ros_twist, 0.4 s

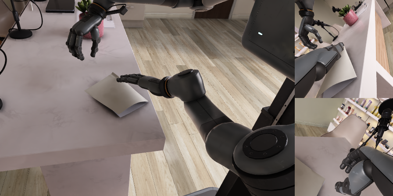R 476 -438 1046, 6 16 -99, 90 43 12, 33, tips 17 22 124, 26 71 125, 6 72 125, -15 72 121. L 320 -274 938, 24 -23 -94, -40 86 -31, 28, tips 57 -103 74, 33 -142 97, 6 -153 102, -22 -144 97. Camera 554 279 1419, -33 -72 -62, -93 35 9

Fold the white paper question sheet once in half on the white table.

right_twist: {linear: {x: 0.000, y: 0.000, z: 0.000}, angular: {x: 0.00, y: 0.00, z: 0.00}}
right_gripper: {position: 0.033}
right_thumb: {thumb_x: 0.000, thumb_y: 0.000, thumb_z: 0.000}
right_index: {index_x: 0.000, index_y: 0.000, index_z: 0.000}
right_middle: {middle_x: 0.000, middle_y: 0.000, middle_z: 0.000}
right_ring: {ring_x: 0.000, ring_y: 0.000, ring_z: 0.000}
left_twist: {linear: {x: 0.059, y: -0.086, z: -0.005}, angular: {x: 0.00, y: 0.00, z: -0.22}}
left_gripper: {position: 0.027}
left_thumb: {thumb_x: 0.000, thumb_y: 0.000, thumb_z: 0.000}
left_index: {index_x: 0.000, index_y: 0.000, index_z: 0.000}
left_middle: {middle_x: 0.000, middle_y: 0.000, middle_z: 0.000}
left_ring: {ring_x: 0.000, ring_y: 0.000, ring_z: 0.000}
